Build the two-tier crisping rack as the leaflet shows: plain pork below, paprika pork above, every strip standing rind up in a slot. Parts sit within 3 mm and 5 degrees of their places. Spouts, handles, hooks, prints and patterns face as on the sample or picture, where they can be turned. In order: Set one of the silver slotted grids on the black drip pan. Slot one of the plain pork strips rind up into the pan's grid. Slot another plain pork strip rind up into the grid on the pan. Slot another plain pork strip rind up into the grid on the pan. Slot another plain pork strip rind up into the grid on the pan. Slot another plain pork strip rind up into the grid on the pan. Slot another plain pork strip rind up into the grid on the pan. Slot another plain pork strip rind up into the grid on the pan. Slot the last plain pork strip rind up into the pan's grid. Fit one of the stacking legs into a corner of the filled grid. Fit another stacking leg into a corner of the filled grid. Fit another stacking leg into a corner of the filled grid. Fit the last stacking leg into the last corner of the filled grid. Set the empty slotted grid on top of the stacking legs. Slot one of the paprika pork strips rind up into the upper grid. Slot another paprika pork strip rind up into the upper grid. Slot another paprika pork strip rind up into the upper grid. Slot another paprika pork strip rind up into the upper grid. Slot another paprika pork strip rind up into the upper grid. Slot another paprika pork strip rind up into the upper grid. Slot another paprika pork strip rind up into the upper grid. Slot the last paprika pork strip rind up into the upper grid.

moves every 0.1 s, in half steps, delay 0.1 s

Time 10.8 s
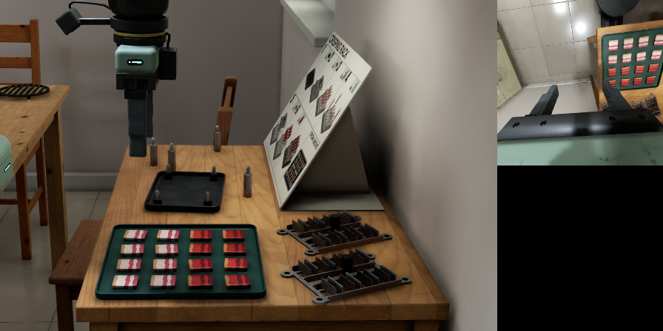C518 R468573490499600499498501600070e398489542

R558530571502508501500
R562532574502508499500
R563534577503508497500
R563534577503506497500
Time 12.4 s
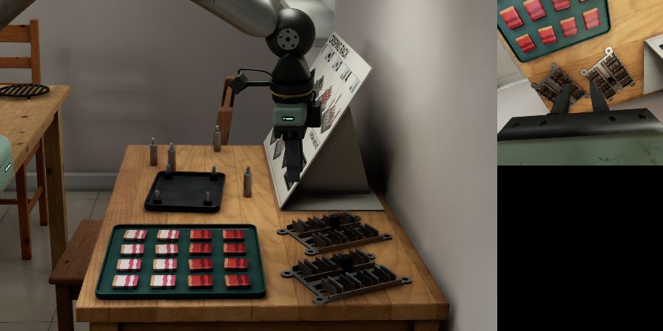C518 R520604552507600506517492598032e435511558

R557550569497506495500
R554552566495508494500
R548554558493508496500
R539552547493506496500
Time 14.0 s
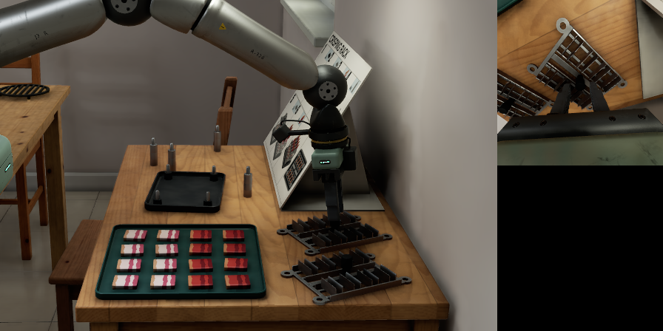C518 R541631576513599496526500597032e451535575

R500512500
hold
hold
R500500500500500500468
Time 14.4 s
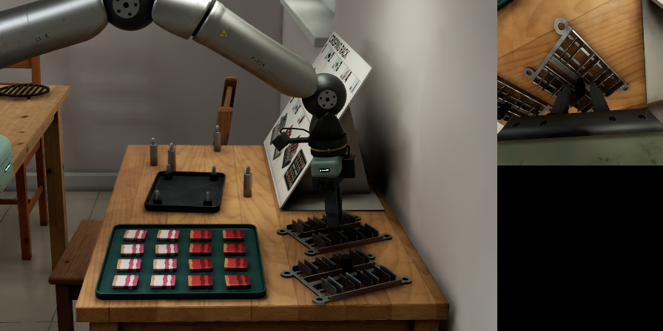C518 R541634576513599496526500597032e452537575

hold
hold
hold
hold
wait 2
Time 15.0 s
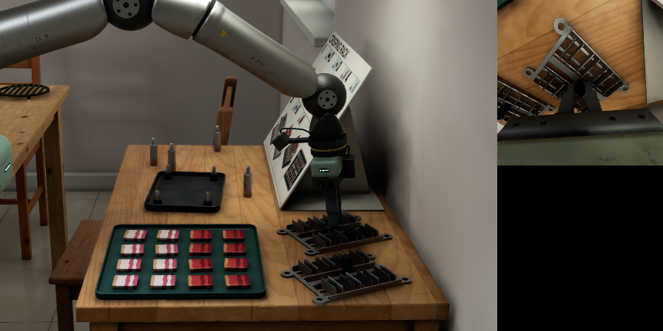C518 R541634576513599496526500597016e452537575

hold
R498480499500498500500
R496458499500494500500
R482434497500486500500
R466420494500478500500
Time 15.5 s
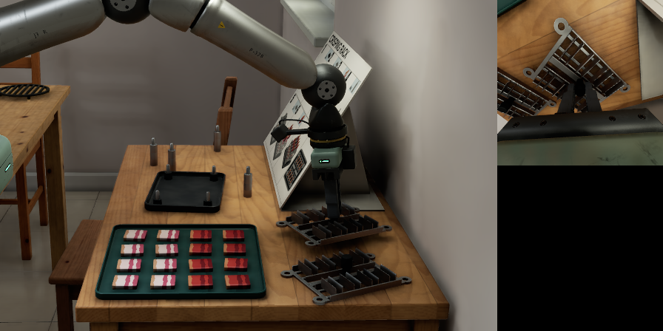C518 R541630576513599497524500597016e451534575

R444420492500474500500e450408471
R424432490500474500500
R410448493500474500500
R404460501500474500500
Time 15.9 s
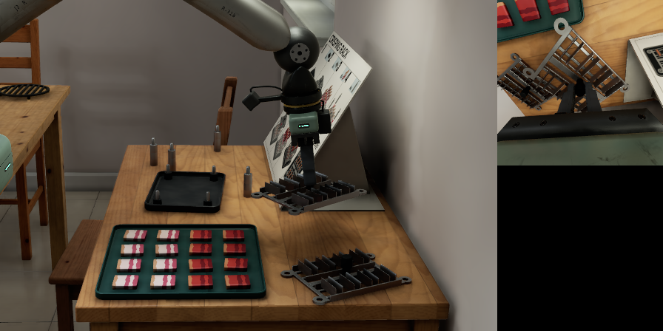C518 R526613574514599499503500600016e440515570

R402472509499476502500
R399480517501476502500
R402490528502476501500
R405496539500476500500
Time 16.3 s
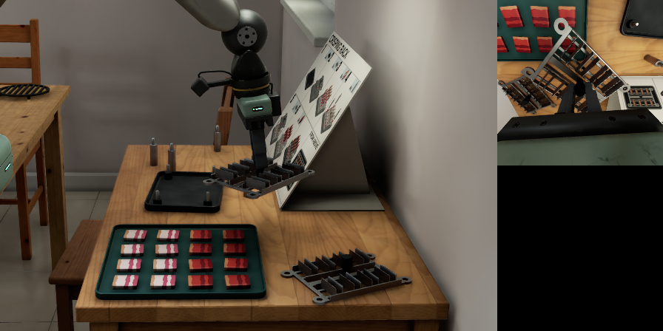C518 R504607577514599503484500599016e425498567

R412502553499476502500
R418508566499476502500
R428514575500476500500
R439518580500476500500
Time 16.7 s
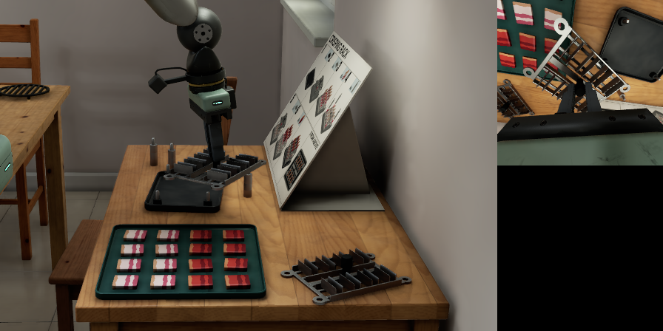C518 R485609590513599505465500594016e414490571

R450522585499476502500
R457524590499474502500
R467526586502476501500
R476524576502478501500
